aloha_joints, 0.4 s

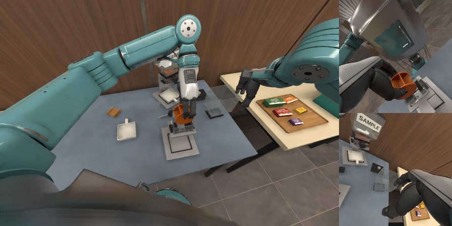R joints 86 38 -63 122 56 -103 70, 480 -140 312, 0 0 -100, 100 0 0, 68, tips 16 5 125, 22 88 126, 4 88 126. L joints 89 17 -70 82 119 -103 -81, 403 44 283, -1 0 -100, 90 44 -1, 38, tips 15 -20 124, 20 -73 125, 4 -73 125. Torso joints 318. Base. Camera 137 21 587, 60 17 -78, 28 -96 0
[1.552, 0.297, -1.230, 1.438, 2.073, -1.805, -1.406, 0.39, 0.015, -0.020, 0.124, 0.020, -0.073, 0.125, 0.004, -0.073, 0.125, 1.496, 0.665, -1.093, 2.127, 0.972, -1.794, 1.229, 0.71, 0.016, 0.005, 0.125, 0.022, 0.088, 0.126, 0.004, 0.088, 0.126, 0.318, 0.000, 0.000, 0.000]

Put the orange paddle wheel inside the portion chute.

[1.503, 0.320, -1.239, 1.472, 2.031, -1.760, -1.415, 0.23, 0.018, -0.052, 0.114, 0.020, -0.051, 0.119, 0.005, -0.062, 0.122, 1.496, 0.666, -1.093, 2.127, 0.973, -1.793, 1.229, 0.71, 0.016, 0.004, 0.124, 0.022, 0.089, 0.126, 0.004, 0.089, 0.126, 0.318, 0.000, 0.000, 0.000]
